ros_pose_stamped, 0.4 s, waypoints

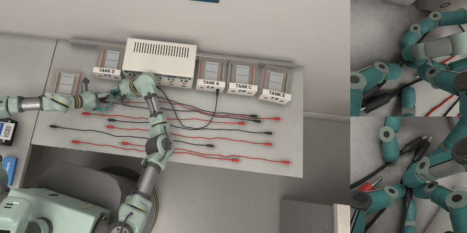R 584 69 19, -16 68 -71, 76 54 35, 12, tips 0 -13 147, 12 7 147, -13 9 148. L 547 85 23, 49 -59 -64, 40 -50 77, 25, tips 0 21 147, 17 -9 146, -18 -10 146. Base. Camera 256 -332 1242, 24 7 -97, 29 -96 0
right_pose: {position: {x: 0.5845, y: 0.0687, z: 0.0188}, orientation: {x: -0.370, y: -0.848, z: -0.304, w: 0.226}}
right_gripper: {position: 0.0123}
right_thumb: {thumb_x: 0.0000, thumb_y: -0.0128, thumb_z: 0.1469}
right_index: {index_x: 0.0120, index_y: 0.0073, index_z: 0.1465}
right_middle: {middle_x: -0.0131, middle_y: 0.0085, middle_z: 0.1476}
left_pose: {position: {x: 0.5473, y: 0.0845, z: 0.0231}, orientation: {x: 0.854, y: 0.302, z: 0.143, w: 0.398}}
left_gripper: {position: 0.0248}
left_thumb: {thumb_x: 0.0000, thumb_y: 0.0207, thumb_z: 0.1467}
left_index: {index_x: 0.0174, index_y: -0.0085, index_z: 0.1461}
left_middle: {middle_x: -0.0183, middle_y: -0.0104, middle_z: 0.1462}
base: {forward: 0.0000, left: 0.0000, turn_left: 0.000}

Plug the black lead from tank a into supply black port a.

right_pose: {position: {x: 0.5839, y: 0.0699, z: 0.0149}, orientation: {x: -0.366, y: -0.852, z: -0.300, w: 0.224}}
right_gripper: {position: 0.0000}
right_thumb: {thumb_x: 0.0000, thumb_y: -0.0105, thumb_z: 0.1450}
right_index: {index_x: 0.0069, index_y: 0.0041, index_z: 0.1443}
right_middle: {middle_x: -0.0094, middle_y: 0.0054, middle_z: 0.1446}
left_pose: {position: {x: 0.5479, y: 0.0845, z: 0.0221}, orientation: {x: 0.854, y: 0.303, z: 0.142, w: 0.398}}
left_gripper: {position: 0.0263}
left_thumb: {thumb_x: 0.0000, thumb_y: 0.0211, thumb_z: 0.1468}
left_index: {index_x: 0.0184, index_y: -0.0124, index_z: 0.1471}
left_middle: {middle_x: -0.0190, middle_y: -0.0110, middle_z: 0.1463}
base: {forward: 0.0005, left: 0.0006, turn_left: -0.001}
